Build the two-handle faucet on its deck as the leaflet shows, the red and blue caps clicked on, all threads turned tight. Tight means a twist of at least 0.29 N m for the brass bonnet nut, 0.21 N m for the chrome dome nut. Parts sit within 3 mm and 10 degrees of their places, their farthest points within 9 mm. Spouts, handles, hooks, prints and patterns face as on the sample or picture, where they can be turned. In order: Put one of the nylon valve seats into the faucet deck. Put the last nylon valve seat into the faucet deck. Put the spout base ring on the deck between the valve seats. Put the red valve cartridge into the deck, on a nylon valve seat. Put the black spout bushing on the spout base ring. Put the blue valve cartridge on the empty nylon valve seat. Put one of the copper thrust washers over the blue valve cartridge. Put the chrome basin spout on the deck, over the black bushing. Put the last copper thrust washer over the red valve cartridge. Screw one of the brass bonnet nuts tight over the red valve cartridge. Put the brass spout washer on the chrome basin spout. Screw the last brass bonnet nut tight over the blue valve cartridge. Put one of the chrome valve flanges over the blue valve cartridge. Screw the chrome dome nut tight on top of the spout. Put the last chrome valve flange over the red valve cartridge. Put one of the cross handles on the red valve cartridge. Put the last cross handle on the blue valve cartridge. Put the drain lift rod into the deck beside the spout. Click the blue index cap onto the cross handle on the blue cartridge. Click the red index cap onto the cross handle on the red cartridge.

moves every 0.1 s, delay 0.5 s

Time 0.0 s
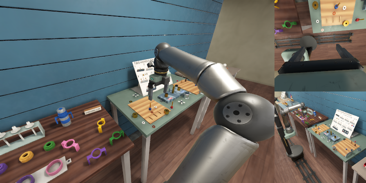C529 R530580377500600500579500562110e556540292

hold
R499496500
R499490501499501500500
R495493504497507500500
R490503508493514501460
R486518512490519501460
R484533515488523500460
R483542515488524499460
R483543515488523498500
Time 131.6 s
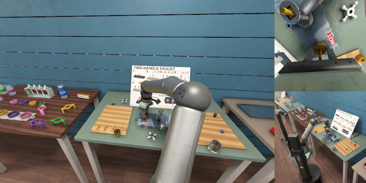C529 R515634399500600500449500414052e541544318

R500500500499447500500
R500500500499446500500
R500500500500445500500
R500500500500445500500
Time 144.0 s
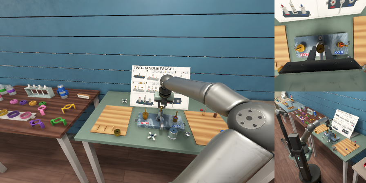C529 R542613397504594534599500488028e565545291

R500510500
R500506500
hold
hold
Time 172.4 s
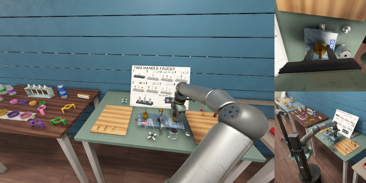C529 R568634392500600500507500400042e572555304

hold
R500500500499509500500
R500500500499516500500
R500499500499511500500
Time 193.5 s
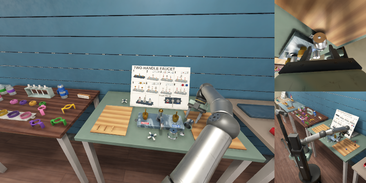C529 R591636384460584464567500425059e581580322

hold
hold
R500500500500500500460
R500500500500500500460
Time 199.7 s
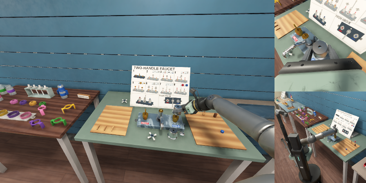C529 R567619394448564557573500568051e592568271

R499521500
R500517500
R500512500
hold
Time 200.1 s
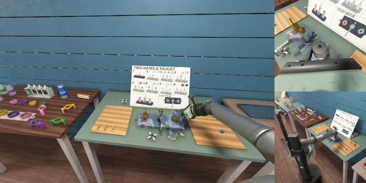C529 R567627394448564557573500568052e594571272

hold
R501501500500500500510
R501501500500500500509
hold
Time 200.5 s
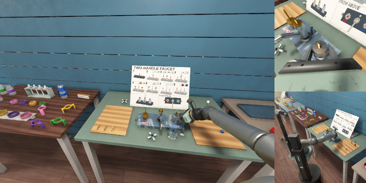C529 R567635394447564557573500568051e596575273

hold
hold
hold
R500493500
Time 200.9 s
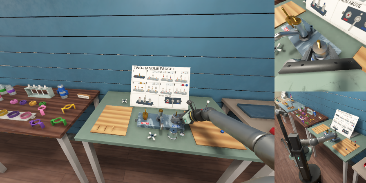C529 R567636394447563557573500568061e596575273

R500483500
R500471499499501500500
R500464498497502500500
R501471493489508501500
R502484488480514502497
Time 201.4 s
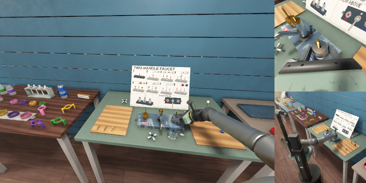C529 R567634394447563557573500568060e596575273

R503497483476519502500
R504508481474523502497
R504513480474525500500
R504514481475526499497
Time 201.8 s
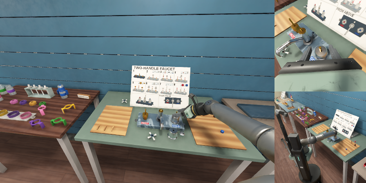C529 R567622392450568554577505564060e589565272

R504514480476527497500e458473520
R505514479477528496497
R504513480479528494500
R505514479480529492497
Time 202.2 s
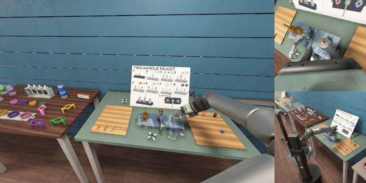C529 R569623384464585540592526529055e572548276

R505515480482530491500e487496511
R505517481485528490497e500502507
R504516487490519493500e505503506
R500512494495510496497e505503505
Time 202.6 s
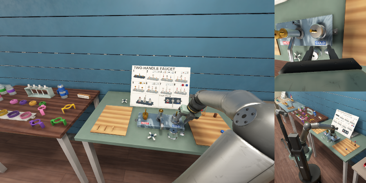C529 R571629375482596520595522480049e556538284

R501507498
hold
hold
hold
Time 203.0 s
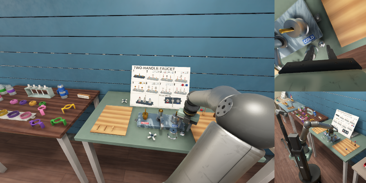C529 R573636368498600502582502442043e554537288

R500506500
R500513501
R500519501
R500520501
R500516500e513508503
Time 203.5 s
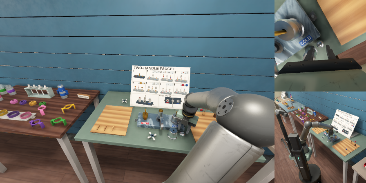C529 R573638367500600500580500440040e554538288

R500510500e513507500
R500505500e507504499
hold
R500500500
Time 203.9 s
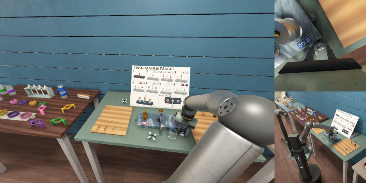C529 R573645367500600500580500440040e558541291

R500500500500500500461
R500500500
hold
hold
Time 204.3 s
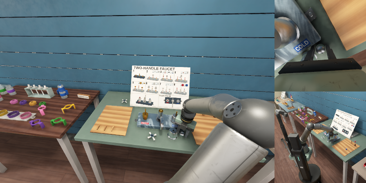C529 R573648367500600500580500440040e561543291

hold
hold
R500491500500499500500
R499481501500497500500
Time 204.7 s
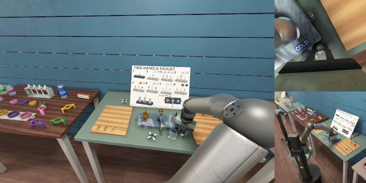C529 R573648367500600500580500440030e561542291

R494467505500488500500
R490459509500477500500
R486462512500469500500
R484470515499464500500
R483478516499462500500e507505506
R482483516500461501500e509507508
